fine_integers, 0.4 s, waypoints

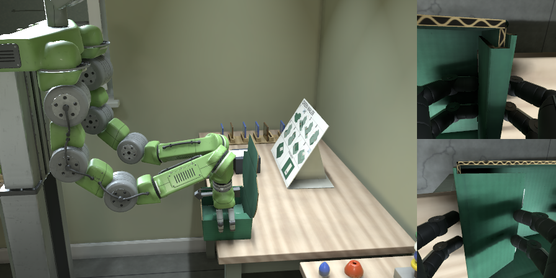R 511 -89 837, 8 26 -96, 1 97 26, 65, tips 18 -40 141, 18 41 141, -18 40 141, -18 -39 141. L 516 127 787, 8 13 -99, 1 99 13, 6, tips 18 7 124, 18 -16 124, -18 -16 125, -18 6 128. Base. Camera 373 -1387 1599, 6 94 -34, 100 -7 -2
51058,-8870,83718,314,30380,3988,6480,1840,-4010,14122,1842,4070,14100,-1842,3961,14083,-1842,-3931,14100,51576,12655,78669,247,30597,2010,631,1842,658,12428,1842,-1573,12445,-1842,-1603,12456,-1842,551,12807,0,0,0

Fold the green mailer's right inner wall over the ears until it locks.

51195,-9499,82485,378,30773,1452,6384,1839,-3999,14203,1842,4030,14142,-1842,3044,13058,-1842,-4031,14100,51141,12811,77253,300,30812,2137,0,1842,394,12424,1842,-819,12259,-1842,-190,12056,-1842,-1541,11509,-6,0,-2
